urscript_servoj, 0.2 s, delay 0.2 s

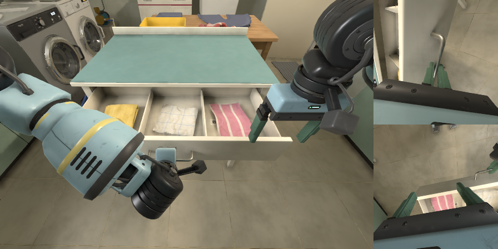R joints 135 49 -81 120 -77 100 -107, 443 -202 884, 0 0 -100, 0 100 0, 100. L joints 138 12 -125 127 40 -81 40, 477 51 716, 69 -1 -73, -73 1 -69, 10. Torso joints 252. Base. Head 0 48. Camera 237 0 1151, 67 0 -74, 0 -100 0
servoj([2.3537, 0.8474, -1.4127, 2.0964, -1.3453, 1.7509, -1.8685]) # right
rq_move(23) # right
servoj([2.4095, 0.2038, -2.1860, 2.2228, 0.6909, -1.4177, 0.6894]) # left
rq_move(233) # left
set_torso([0.252])
set_base([0.000, 0.000, 0.0000])
set_head([0.0005, 0.8390])

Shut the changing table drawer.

servoj([2.3520, 0.8464, -1.4138, 2.0915, -1.3469, 1.7505, -1.8727]) # right
servoj([2.4136, 0.2278, -2.1959, 2.0799, 0.6933, -1.2941, 0.5782]) # left
rq_move(255) # left
set_base([0.000, 0.000, -0.0001])
